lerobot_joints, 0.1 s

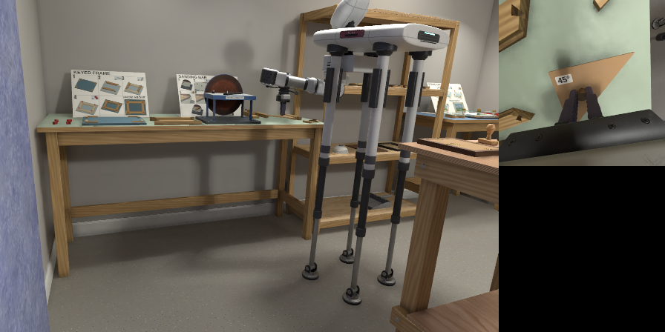R joints -63 98 86 125 82 89 48, 632 1 872, 0 0 -100, -94 35 0, 16. Torso joints 567. Base. Camera -1113 1621 1111, 76 -60 -25, -61 -79 5
{"j1.pos": -63.3, "j2.pos": 97.7, "j3.pos": 86.1, "j4.pos": 125.2, "j5.pos": 81.6, "j6.pos": 88.7, "j7.pos": 48.1, "grip.pos": 15, "t1.pos": 567.0, "forward.pos": 0.0, "left.pos": 0.0, "turn_left.pos": 0.0}

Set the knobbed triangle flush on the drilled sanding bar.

{"j1.pos": -64.9, "j2.pos": 100.9, "j3.pos": 80.7, "j4.pos": 123.8, "j5.pos": 75.9, "j6.pos": 91.5, "j7.pos": 45.3, "grip.pos": 0, "t1.pos": 567.0, "forward.pos": 0.0, "left.pos": 0.0, "turn_left.pos": 0.0}
